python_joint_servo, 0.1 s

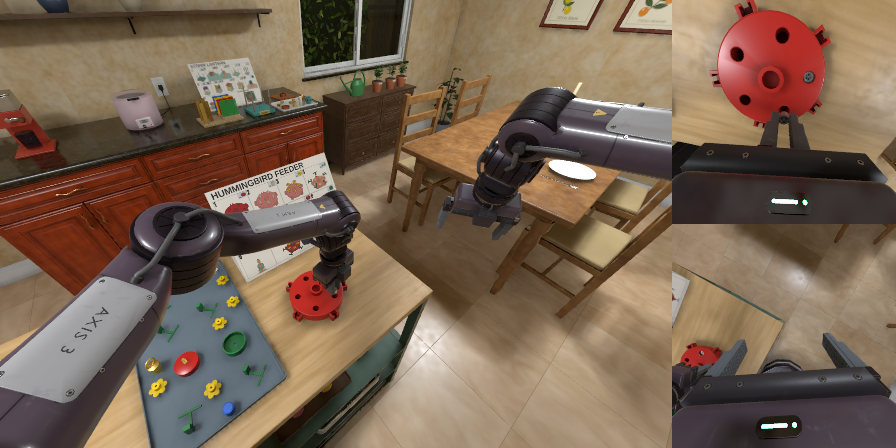R joints 134 53 -132 100 -73 8 155, 549 -341 283, 27 -11 -96, -38 -92 -1, 110. L joints 89 -6 -115 52 -69 14 17, 555 -32 72, 0 0 -100, 71 -70 0, 14. Torso joints 780. Base. Camera 141 -9 679, 75 -5 -66, -7 -100 0
right.servo_j([2.333, 0.916, -2.295, 1.744, -1.272, 0.146, 2.703])
right.gripper.move(0.110)
left.servo_j([1.556, -0.108, -2.005, 0.911, -1.207, 0.244, 0.293])
left.gripper.move(0.014)
torso.move(0.780)
base.move(0.000, 0.000, 0.000)

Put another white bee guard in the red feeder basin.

left.servo_j([1.534, -0.119, -2.016, 0.885, -1.193, 0.240, 0.285])
left.gripper.move(0.012)
